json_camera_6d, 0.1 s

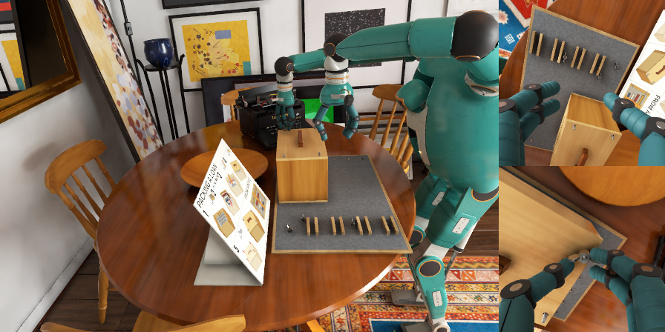R 148 -163 1478, 8 89 45, -46 -37 81, 17, tips 0 -17 145, 12 17 147, -12 16 147. L 243 -91 1035, 8 89 44, -98 15 -12, 49, tips 0 34 146, 12 -33 146, -12 -33 146. Base. Camera 736, -9 -89 -44
{"right": {"position": [0.148, -0.163, 1.478], "rotation": [-0.884, 0.274, -0.379, -0.460, -0.365, 0.809], "gripper": 0.017, "thumb": [0.000, -0.017, 0.145], "index": [0.012, 0.017, 0.147], "middle": [-0.012, 0.016, 0.147]}, "left": {"position": [0.243, -0.091, 1.035], "rotation": [0.174, 0.426, -0.888, -0.981, 0.150, -0.120], "gripper": 0.049, "thumb": [0.000, 0.034, 0.146], "index": [0.012, -0.033, 0.146], "middle": [-0.012, -0.033, 0.146]}, "base": [0.000, 0.000, 0.000]}

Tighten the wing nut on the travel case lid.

{"right": {"position": [0.147, -0.170, 1.477], "rotation": [-0.812, 0.321, -0.488, -0.578, -0.324, 0.749], "gripper": 0.037, "thumb": [0.000, -0.026, 0.144], "index": [0.012, 0.032, 0.146], "middle": [-0.012, 0.028, 0.147]}, "left": {"position": [0.223, -0.060, 1.051], "rotation": [0.255, 0.408, -0.877, -0.962, 0.197, -0.188], "gripper": 0.027, "thumb": [0.000, 0.022, 0.146], "index": [0.012, -0.020, 0.146], "middle": [-0.012, -0.021, 0.146]}, "base": [0.000, 0.000, 0.000]}
